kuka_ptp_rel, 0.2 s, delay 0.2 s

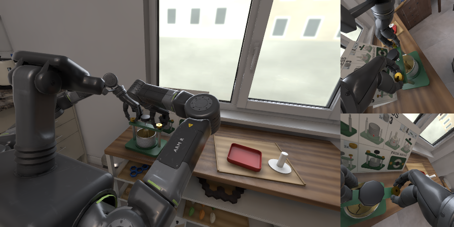R joints 133 14 -98 89 80 -100 105, 585 -45 154, 0 0 -100, 82 -57 0, 25, tips 15 27 124, 24 66 126, 7 66 125, -10 40 66, -21 39 60. L joints 113 37 -73 82 110 -78 -29, 587 111 154, 0 0 -100, -24 97 0, 22, tips 15 -28 124, 24 -65 125, 6 -66 125, -10 -40 65, -21 -39 59. Torso joints 111. Base. Camera -25 -341 539, 84 33 -43, 38 -93 3

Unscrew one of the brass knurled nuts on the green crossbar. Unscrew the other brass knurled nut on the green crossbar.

R: PTP_REL {A1 -2.69, A2 6.12, A3 2.91, A4 2.10, A5 1.86, A6 11.30, A7 -21.98}
R: GRIP(4.6)
R: SET_thumb({thumb_x -0.5, thumb_y -0.9, thumb_z 2.1})
R: SET_index({index_x -1.0, index_y -1.4, index_z -0.2})
R: SET_middle({middle_x -0.3, middle_y -1.4, middle_z -0.3})
R: SET_ring({ring_x 0.0, ring_y 0.0, ring_z -1.8})
R: SET_little({little_x 1.0, little_y 0.0, little_z -1.4})
L: PTP_REL {A1 4.62, A2 -0.03, A3 -5.37, A4 6.47, A5 -11.76, A6 -0.97, A7 28.98}
L: GRIP(4.9)
L: SET_thumb({thumb_x 0.1, thumb_y 2.2, thumb_z 1.5})
L: SET_index({index_x -0.5, index_y 0.0, index_z -0.4})
L: SET_middle({middle_x 0.2, middle_y 0.5, middle_z 0.1})
L: SET_ring({ring_x 0.0, ring_y 0.0, ring_z -2.7})
L: SET_little({little_x 0.8, little_y -1.0, little_z -1.8})
